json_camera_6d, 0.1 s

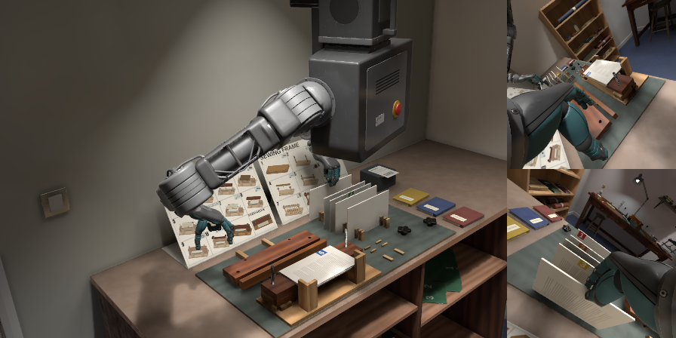R 310 53 2159, 6 92 39, 61 27 -74, 0, tips 15 41 124, 24 55 126, 5 54 125, -10 40 62. L -123 230 1691, 7 92 39, -95 18 -25, 86, tips 15 4 124, 24 -97 125, 6 -97 125, -10 -40 66. Base. Camera 1059, -6 -92 -39
{"right": {"position": [0.310, 0.053, 2.159], "rotation": [0.786, -0.286, 0.547, 0.614, 0.271, -0.741], "gripper": 0.000, "thumb": [0.015, 0.041, 0.124], "index": [0.024, 0.055, 0.126], "middle": [0.005, 0.054, 0.125], "ring": [-0.010, 0.040, 0.062]}, "left": {"position": [-0.123, 0.230, 1.691], "rotation": [0.301, 0.353, -0.886, -0.951, 0.175, -0.254], "gripper": 0.086, "thumb": [0.015, 0.004, 0.124], "index": [0.024, -0.097, 0.125], "middle": [0.006, -0.097, 0.125], "ring": [-0.010, -0.040, 0.066]}, "base": [0.000, 0.000, 0.000]}

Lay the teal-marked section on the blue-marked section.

{"right": {"position": [0.307, 0.023, 2.146], "rotation": [0.786, -0.286, 0.547, 0.614, 0.271, -0.741], "gripper": 0.000, "thumb": [0.017, 0.057, 0.118], "index": [0.022, 0.046, 0.123], "middle": [0.005, 0.046, 0.121], "ring": [-0.010, 0.040, 0.060]}, "left": {"position": [-0.123, 0.230, 1.691], "rotation": [0.301, 0.353, -0.886, -0.951, 0.175, -0.254], "gripper": 0.086, "thumb": [0.015, 0.004, 0.124], "index": [0.024, -0.097, 0.125], "middle": [0.006, -0.097, 0.125], "ring": [-0.010, -0.040, 0.067]}, "base": [0.000, 0.000, 0.000]}
